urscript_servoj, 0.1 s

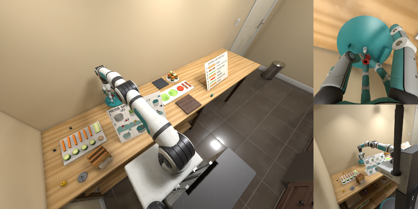R joints -5 73 35 0 72 -48, 806 65 995, 0 0 -100, 61 80 0, 15, tips 0 -15 147, 89 -29 145, 9 13 147, -10 13 147, -89 -29 145. Torso joints 800. Base. Camera 5 143 1740, 50 -36 -79, -59 -81 0
servoj([-0.0843, 1.2713, 0.6087, 0.0043, 1.2577, -0.8367])
rq_move(230)
set_thumb([0.000, -0.015, 0.147])
set_index([0.089, -0.029, 0.145])
set_middle([0.009, 0.013, 0.147])
set_ring([-0.010, 0.013, 0.147])
set_little([-0.089, -0.029, 0.145])
set_torso([0.800])
set_base([0.000, 0.000, 0.0000])

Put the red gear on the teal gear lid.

servoj([-0.0847, 1.2720, 0.6079, 0.0033, 1.2590, -0.8273])
rq_move(254)
set_thumb([0.000, -0.006, 0.143])
set_index([0.090, -0.029, 0.145])
set_middle([0.004, 0.005, 0.142])
set_ring([-0.004, 0.004, 0.141])
set_little([-0.090, -0.029, 0.145])
set_base([0.000, 0.000, -0.0001])
